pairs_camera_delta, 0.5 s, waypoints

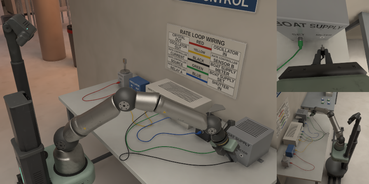R 419 295 1158, 54 72 43, 56 7 -83, 13. Base. Camera 846, 0 -89 -46

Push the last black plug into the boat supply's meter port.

position x=+20 y=-6 z=+11 rotation rx=-0.7 ry=+0.2 rz=+0.7 grip=-12
